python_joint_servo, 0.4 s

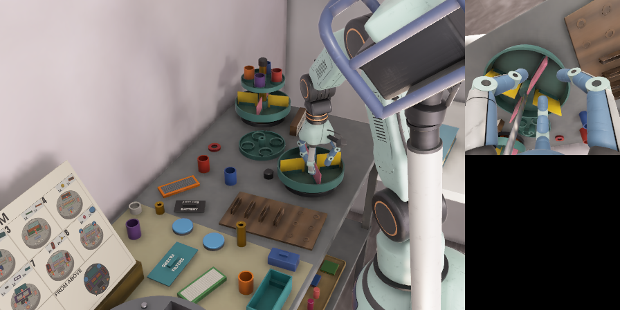R joints 48 7 125 7 41 -82, 226 -277 113, -3 -3 -100, 87 49 -4, 49, tips 0 -33 147, 28 17 146, -28 17 146. Torso joints 222. Base. Camera -8 947 1025, 30 -76 -58, -94 -35 -3
arm.servo_j([0.833, 0.119, 2.187, 0.128, 0.721, -1.431])
arm.gripper.move(0.049)
arm.move_thumb(0.000, -0.033, 0.147)
arm.move_index(0.028, 0.017, 0.146)
arm.move_middle(-0.028, 0.017, 0.146)
torso.move(0.222)
base.move(0.000, 0.000, 0.000)

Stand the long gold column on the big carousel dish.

arm.servo_j([0.635, 0.059, 2.235, 0.108, 0.718, -1.218])
arm.gripper.move(0.050)
arm.move_middle(-0.028, 0.016, 0.146)
